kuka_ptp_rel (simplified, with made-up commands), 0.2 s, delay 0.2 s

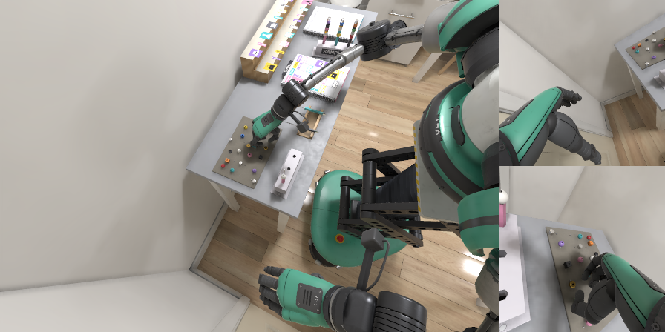R joints 45 38 -58 104 39 -60 24, 502 -62 826, 0 1 -100, 84 54 1, 10, tips 18 29 107, 18 65 108, 6 43 74, -10 40 66, -22 39 59. L joints -4 42 35 143 54 -102 16, 356 347 1017, 0 0 -100, -100 0 0, 96, tips 15 12 123, 21 -106 124, 4 -106 125, -13 -107 122, -28 -104 102. Torso joints 269. Base. Camera 405 320 1537, 17 -36 -92, -97 -22 -10

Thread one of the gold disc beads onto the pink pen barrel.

R: PTP_REL {A1 -0.19, A2 -0.67, A3 -0.31, A4 -0.27, A5 -0.79, A6 0.00, A7 0.42}
R: GRIP(10.0)
